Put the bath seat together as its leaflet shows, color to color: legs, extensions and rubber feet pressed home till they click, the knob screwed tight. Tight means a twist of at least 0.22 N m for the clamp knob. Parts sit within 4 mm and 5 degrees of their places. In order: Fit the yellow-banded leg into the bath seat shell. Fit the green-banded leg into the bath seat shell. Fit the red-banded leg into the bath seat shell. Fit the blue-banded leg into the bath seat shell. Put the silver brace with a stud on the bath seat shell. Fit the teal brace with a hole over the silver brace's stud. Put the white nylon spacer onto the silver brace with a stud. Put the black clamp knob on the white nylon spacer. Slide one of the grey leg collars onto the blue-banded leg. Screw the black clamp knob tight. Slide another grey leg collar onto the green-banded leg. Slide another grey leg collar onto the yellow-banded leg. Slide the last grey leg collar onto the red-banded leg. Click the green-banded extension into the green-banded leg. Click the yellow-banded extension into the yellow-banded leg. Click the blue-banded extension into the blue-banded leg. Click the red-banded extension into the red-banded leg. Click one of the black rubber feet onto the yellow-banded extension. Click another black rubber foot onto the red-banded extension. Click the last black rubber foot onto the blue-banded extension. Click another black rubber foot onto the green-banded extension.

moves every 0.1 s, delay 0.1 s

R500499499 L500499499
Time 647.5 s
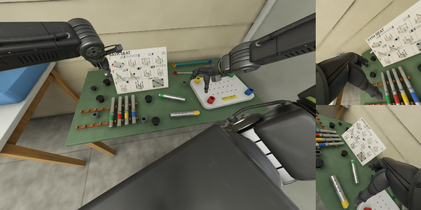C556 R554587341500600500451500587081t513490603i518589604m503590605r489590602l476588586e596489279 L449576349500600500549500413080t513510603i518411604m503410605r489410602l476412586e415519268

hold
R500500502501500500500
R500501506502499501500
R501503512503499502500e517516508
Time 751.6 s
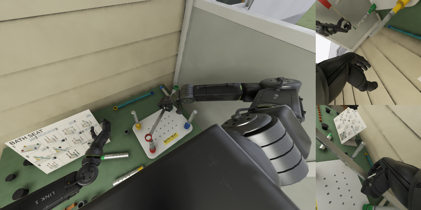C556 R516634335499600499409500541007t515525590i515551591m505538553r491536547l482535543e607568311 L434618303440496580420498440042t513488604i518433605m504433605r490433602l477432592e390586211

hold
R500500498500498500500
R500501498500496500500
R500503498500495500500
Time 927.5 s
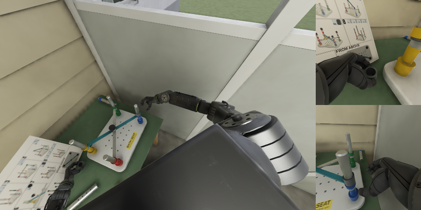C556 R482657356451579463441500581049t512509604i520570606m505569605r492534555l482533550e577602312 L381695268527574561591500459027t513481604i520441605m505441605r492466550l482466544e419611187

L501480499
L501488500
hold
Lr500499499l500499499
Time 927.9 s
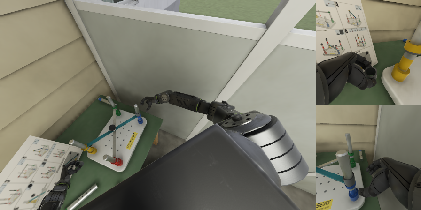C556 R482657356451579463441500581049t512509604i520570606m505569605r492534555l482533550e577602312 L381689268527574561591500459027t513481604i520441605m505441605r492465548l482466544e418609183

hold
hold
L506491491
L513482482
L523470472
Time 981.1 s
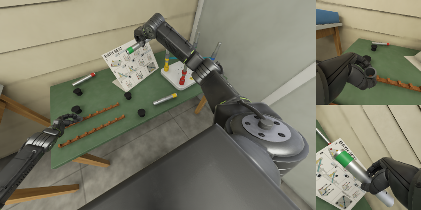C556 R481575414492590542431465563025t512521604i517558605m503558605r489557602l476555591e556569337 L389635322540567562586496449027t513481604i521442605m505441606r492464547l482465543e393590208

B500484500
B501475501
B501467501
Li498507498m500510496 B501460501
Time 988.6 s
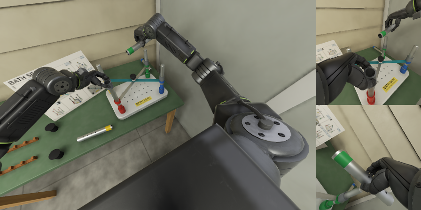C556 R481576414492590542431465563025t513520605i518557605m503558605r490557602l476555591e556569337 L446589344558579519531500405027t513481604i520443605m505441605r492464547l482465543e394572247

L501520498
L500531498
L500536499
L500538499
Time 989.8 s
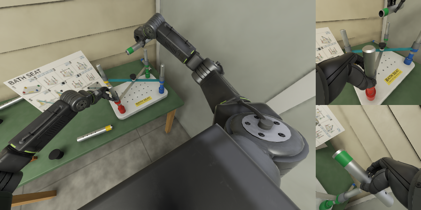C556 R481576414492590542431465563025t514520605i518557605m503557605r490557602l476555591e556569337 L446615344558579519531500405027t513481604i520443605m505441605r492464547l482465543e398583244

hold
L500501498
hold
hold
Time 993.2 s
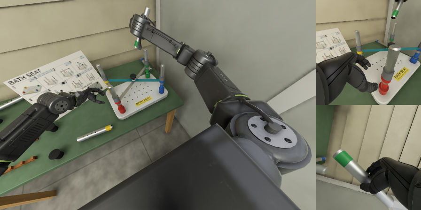C556 R482561426539539583413485548025t514520605i518557605m503557605r490557602l476555591e547561339 L432611339558579519531500405048t512491604i520431605m505431605r492466556l482467549e392579236

R502497510517500481500
R502501510516500481500
R502504509515501483500e493501499
R501509507514500485500
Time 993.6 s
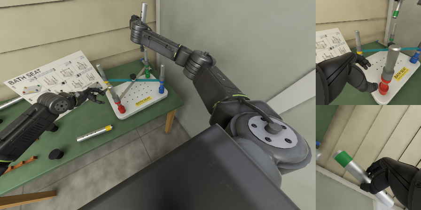C556 R483560430545515588412495546025t513520605i518557605m503557605r490557602l476555591e545562339 L432611339558579519531500405048t512491604i520431605m505431605r492466556l482467549e392579236

R502512505512500487500
R501514503509500490500
R501514501506500493500
R501510500504500496500
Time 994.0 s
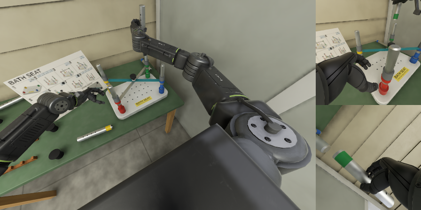C556 R483564432546499589411500546025t513520605i518557605m503557605r490557602l476555591e544563338 L432611339558579519531500405048t512491604i520431605m505431605r492466556l482467549e392579236

R501506499
hold
hold
hold
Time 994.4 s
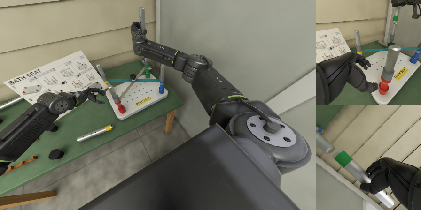C556 R483565432546497589411501546025t513520605i518557605m503557605r490557602l476555591e544564338 L432611339558579519531500405048t512491604i520431605m505431605r492466556l482467549e392579236

hold
R501502499498500498500
R502504499497500496500
R502504500497500496500
R502503499
R501504499
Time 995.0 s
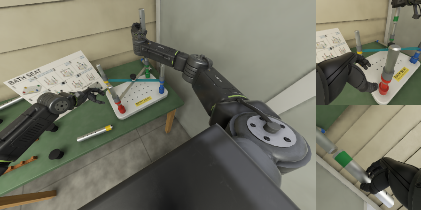C556 R484567432546498589411505546025t513520605i518557605m503557605r490557602l476555591e544564338 L432611339558579519531500405048t512491604i520431605m505431605r492466556l482467549e392579236

R501507499499500500500
R501510499
R501511499
hold
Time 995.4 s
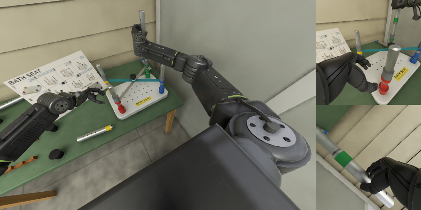C556 R484569432546499589411506546025t513520605i518557605m503557605r490557602l476555591e544565338 L432611339558579519531500405048t512491604i520431605m505431605r492466556l482467549e392579236

R500504498t499529489i499484494m501492497
hold
hold
hold
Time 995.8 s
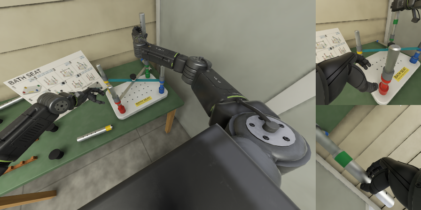C556 R484571432546499589411506546025t513520605i518557605m503557605r490557602l476555591e544566338 L432611339558579519531500405048t512491604i520431605m505431605r492466556l482467549e392579236

R501499499
hold
R501504499t501536485i499480493m500490497r500495499
R501514499t502537483i499479492m500490496
R501524498
R501532498t502537483m501489496
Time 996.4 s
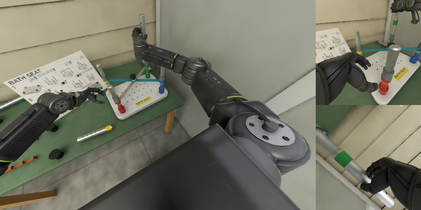C556 R484574432546499589411506546024t513520605i519557605m503557605r490557602l476555591e544568337 L432611339558579519531500405048t512491604i520431605m505431605r492466556l482467549e392579236

R500534498
R500535498
R501531499
R501524499
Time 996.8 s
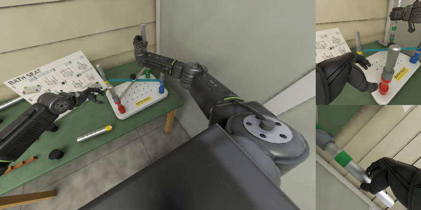C556 R484585432546499589411506546024t513520605i519557605m504557605r490557602l476555591e542573336 L432611339558579519531500405048t512491604i520431605m505431605r492466556l482467549e392579236

R501517499
R500513498
R501511498
R501513498
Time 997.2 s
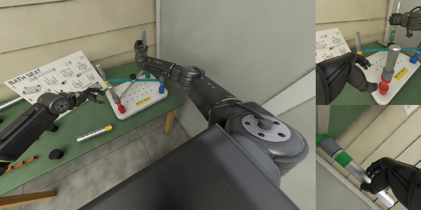C556 R484589432546498589411505546024t512520605i519557605m504557605r490557602l476555591e541575335 L432611340558579519531500405048t512491604i520431605m505431605r492466556l482467549e392579237

R501514499
hold
Rt508537483r501493498
Rt509538482i498480493m500489496
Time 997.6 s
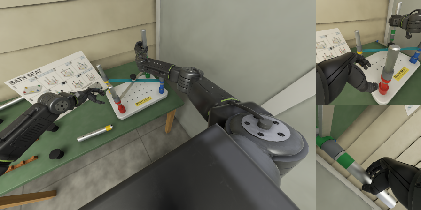C555 R484591433546498589412505546024t508521604i519558605m503558605r489557603l476555591e539575335 L431611340558579519531500405048t512491604i520431605m505431605r492466556l482467549e392579237

hold
hold
R500508499
R500509499
R500510499
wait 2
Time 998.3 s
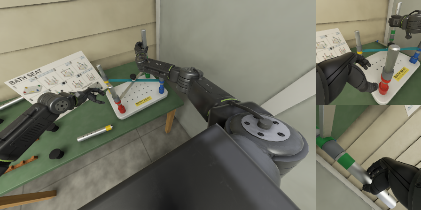C555 R484591433546498589412505546024t506521604i517558605m502558605r489557603l476555591e539576335 L431611340558579519531500405048t512491604i520431605m505431605r492466556l482467549e392579237

hold
hold
R500504499
R500500499
R500497499
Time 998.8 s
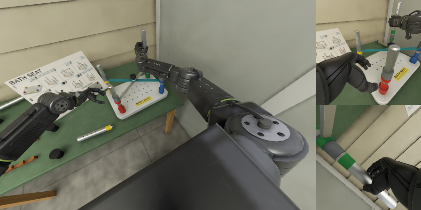C555 R484591433546498589412505546024t506521604i517558605m502558605r490557603l476555591e539575335 L431611340558579519531500405048t512491604i520431605m505431605r492466556l482467549e392579237

R500494499
hold
R500495498
Rt508538482r500494498l500499500
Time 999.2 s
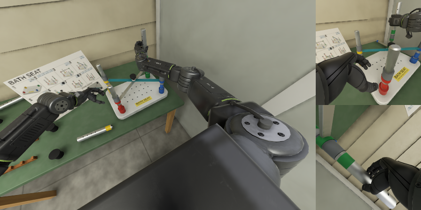C556 R484591432546499589412506546024t508521604i518558605m503557605r490557602l476555591e540575335 L431611339558579519531500405048t512491604i520431605m505431605r492466556l482467549e392579236

hold
hold
Rt503521493i499489497m500495498r500497499
Rt499500500i499500500m500499500r500500501l500501500
Rt500499500i500501500m500501500r500501500
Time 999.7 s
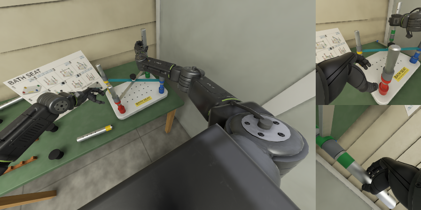C556 R484590432546499589412506546026t509520604i518558605m503558605r490558602l476555591e541575334 L432611339558579519531500405048t512491604i520431605m505431605r492466556l482467549e392579236

Rt500499500i500502500m500502500r500502500l500503500
Rt499499500i500502500m500502500r500503500l500503500
Rt499498500i500503500m500503500r500503500l500504500
Rt501492499i500508500m500508500r500508500l500510500
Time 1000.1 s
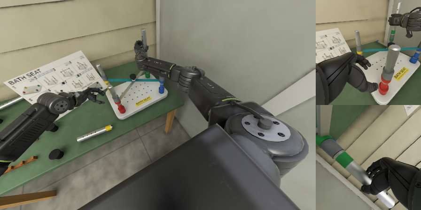C556 R484590432546499589411506546031t509517605i518561605m503560606r490560603l477558591e541575335 L432611339558579519531500405048t512491604i520431605m505431605r492466556l482467549e392579236

Rt503488500i500513500m500512500r500512499l500515500
Rt503491500i500509500m500509500r500509499
Rt502496500i500503500
Rt501500500
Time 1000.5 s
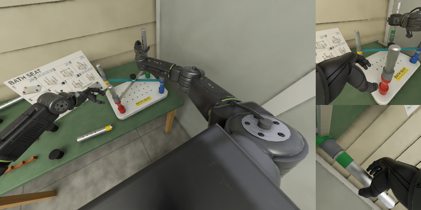C556 R484590432546499589411506546051t512507604i518571605m503571606r490571602l477573591e541575335 L432611339558579519531500405048t512491604i520431605m505431605r492466556l482467549e392579236

hold
R498499494t501500500e498498501
R494499485e501499501
R489497475
R485495467
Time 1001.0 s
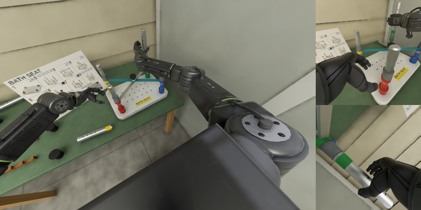C556 R482590428546499589411506546051t513507604i518571606m503571606r490571602l477573591e542574335 L432611339558579519531500405048t512491604i520431605m505431605r492466556l482467549e392579236

R484490467
R486485471
R490484479
hold
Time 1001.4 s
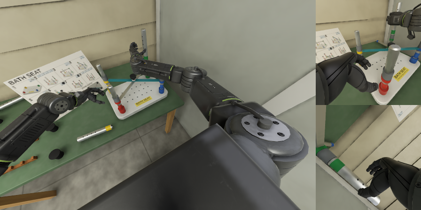C556 R477587420546499589411506546051t513507604i518571606m503571606r490571602l477573591e543575335 L432611339558579519531500405048t512491604i520431605m505431605r492466556l482467549e392579236

R498493494
hold
hold
hold
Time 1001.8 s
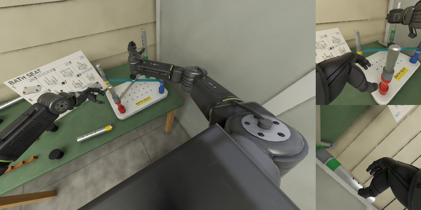C556 R477585419546499589411506546051t513507604i518571606m503571606r490571602l477573591e543575335 L432611339558579519531500405048t512491604i520431605m505431605r492466556l482467549e392579236

R501499499
hold
Li500499500
Lt500505501i499494501m500496500r500501504l500501501
Lt500511501i499487501m499490501r499499521l501503511
Lt500516500i498486500m499484501r497477542l499493532
Lt500514498i498487498m498484500r498448541l495465540
Lt500509498m499489499r499448525l493447526
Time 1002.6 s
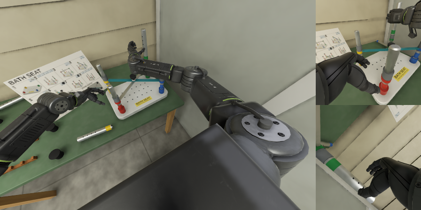C556 R477585419546499589411506546051t513507604i518571606m503571606r490571602l477573591e543575335 L432611339558579519531500405074t512505605i519417606m504418606r490458589l483467572e392579236

Lr500469506l494457507
Lr500486498l499479496
Lr500493498l501490495
L499504496500500502500t500494501i500505501m500505500r500502499l501511503
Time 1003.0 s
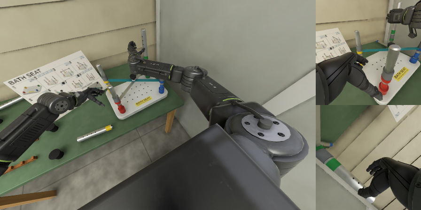C556 R477585419546499589411506546051t513507604i518571606m503571606r490571602l477573591e543575335 L432611339558579519531500405080t512510603i517411604m504410605r489413603l476418589e392579236

L495513491498499506500t500489501i500511501m500511500r500511500l500512503
L490526483495498510500t500487501i500513501m500512500r500512500l500511502
L484538474492497515500t500488500i500511500m500512500r500511500l500502499
L480546467491497519500t500489500i500510500m500512500r500510500
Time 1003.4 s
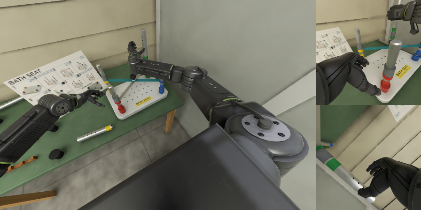C556 R477585419546499589411506546051t513507604i518571606m503571606r490571602l477573591e543575335 L430616337552583517532500405063t513499605i517423606m504422605r490423602l477431593e392579234

L477549462490496521500t500495500i500501500m500502500r500505500l500496499e496503481
L475548460490496523500i500500499m500501500r500501500l500499500
L474545458490496523500i500499500m500501500r500502500
L473541458491496523500t500493500i500504500m500504500
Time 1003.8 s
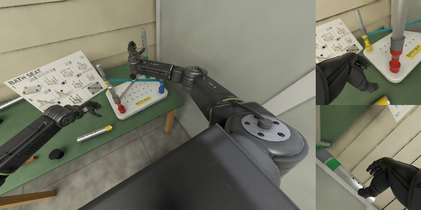C556 R477585419546499589411506546051t513507604i518571606m503571606r490571602l477573591e543575335 L420633324529595509537497407051t513492605i517428605m504428605r490429602l477429592e390581227

L474538457492496523500t500498500i500503500m500502500r500502500l500501500
L476532460493496522500t500497500i500502500m500501500
L481524466495497518500t500501500i500501500m500502500
L487516476496498513500
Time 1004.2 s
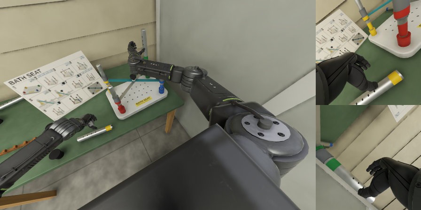C556 R477585419546499589411506546051t513507604i518571606m503571606r490571602l477573591e543575335 L413643312509600503541499409045t513489605i517431605m504430605r490431602l477430592e390583220

L492508486498499508500m500501500
L497504493499499504500
hold
hold
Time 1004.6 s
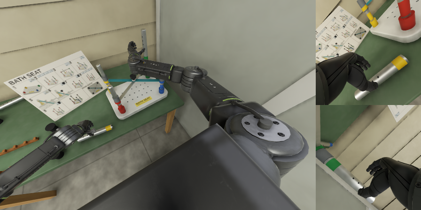C556 R477585419546499589411506546051t513507604i518571606m503571606r490571602l477573591e543575335 L410647308500600500542500409045t512489605i517431605m504432605r490431602l477430592e390583219

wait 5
L501499500
hold
hold
L501508499
L501517499
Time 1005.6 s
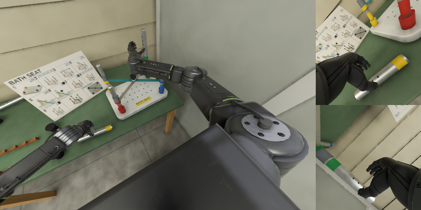C556 R477585419546499589411506546051t513507604i518571606m503571606r490571602l477573591e543575335 L410647308500600500542500409045t512489605i517431605m504432605r490431602l477430592e390584219

L501525499
L500527499
L501524499500500500500e505509505
L501519499
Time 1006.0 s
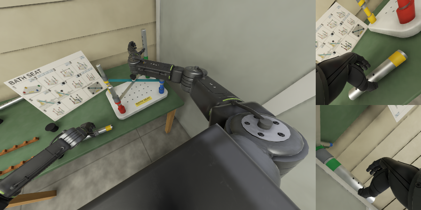C556 R477585419546499589411506546051t513507604i518571606m503571606r490571602l477573591e543575335 L410655308500600500542500409045t512489605i517431605m504432605r490431602l477430592e392587220

hold
hold
hold
hold
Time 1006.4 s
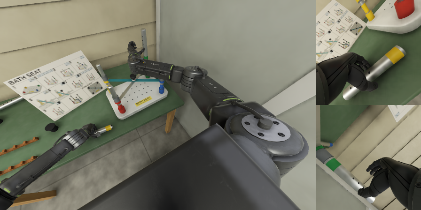C556 R477585419546499589411506546051t513507604i518571606m503571606r490571602l477573591e543575335 L410657308500600500542500409045t512489605i517431605m504432605r490431602l477430592e392588220

L500500499t500498500i500503500m500503500r500503500l500503500
Lt500495500i500505500m500505500r500505500l500505500
Lm500505500r500505500l500505500
Lt500496500i500505500m500505500r500505500l500505500
Lt500496500i500505500m500505500r500505500l500505500
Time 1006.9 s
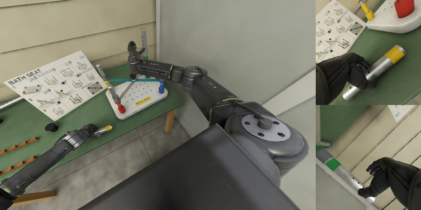C556 R477585419546499589411506546051t513507604i518571606m503571606r490571602l477573591e543575335 L410658308500600500542500409035t513485605i517437605m504437605r490436602l477436592e392588220

Lt500496500i500505500m500505500r500505500l500505500
Lt500495500i500506500m500505500r500506500l500505500
Lt500495500i500506500m500506500r500506500l500505500
Lt500498500i500501500m500501500r500506500l500505500
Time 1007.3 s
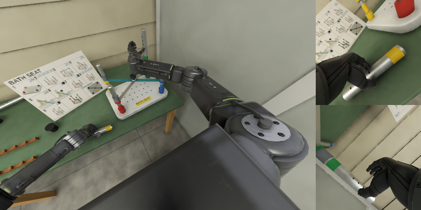C556 R477585419546499589411506546051t513507604i518571606m503571606r490571602l477573591e543575335 L410658308500600500542500409027t513483605i517442606m504443606r489443603l477443592e392588220

Lt501486496i500505498m500502498r500502499
Lt502475492i500510497m500505498r500503499
Lt503469488i500515495m500507497r500505498
L501498500t502471489m500508497r500505499
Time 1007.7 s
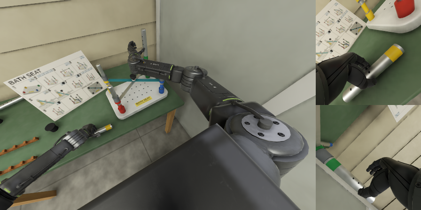C556 R477585419546499589411506546051t513507604i518571606m503571606r490571602l477573591e543575335 L410658308500600500542500409025t514479604i518442605m503442605r489443602l477445592e393588220

L501495500i499518495m500510497l500502500
L501491500t501472489r501505499
L501487499
L501483499t500472489
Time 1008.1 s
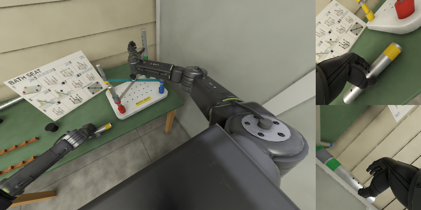C556 R477585419546499589411506546051t513507604i518571606m503571606r490571602l477573591e543575335 L410656308500600500542500409024t514479604i516442606m503443605r489444602l477447592e392587220

L500475499
L500467500
L500463500
L501466499
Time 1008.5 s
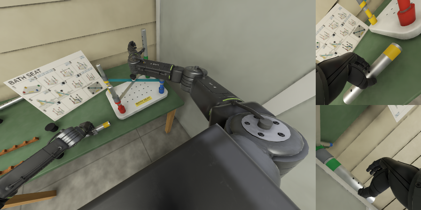C556 R477585419546499589411506546051t513507604i518571606m503571606r490571602l477573591e543575335 L410646308500600500542500409024t514479604i516442606m503443605r489444602l477447592e390584219

L501475499
Lt499472489m501509497
hold
hold
